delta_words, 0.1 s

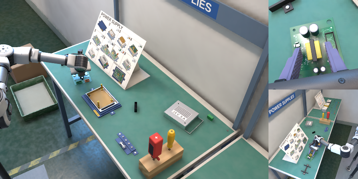R -318 1066 1243, -22 78 59, 94 1 35, 44. Base. Camera 1094, 0 70 72, 100 0 0

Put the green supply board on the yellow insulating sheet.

R left 1 down 3 away 3 tipaway 0
